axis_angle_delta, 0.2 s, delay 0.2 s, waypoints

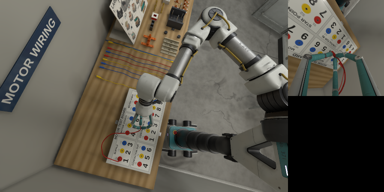R 501 -70 150, -2 52 -86, -4 86 52, 10, tips 0 -20 200, 7 1 197, -7 1 197. Base. Camera 565 -60 847, -10 -25 -96, -99 -7 12

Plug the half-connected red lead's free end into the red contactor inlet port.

position: -4.9 5.5 -2.9; rotation: 0.96 0.13 0.24 4.7; gripper: 0.9; index: -1.4 -0.1 -0.5; middle: 1.3 -0.2 -0.5
base: 0.0 0.0 0.0
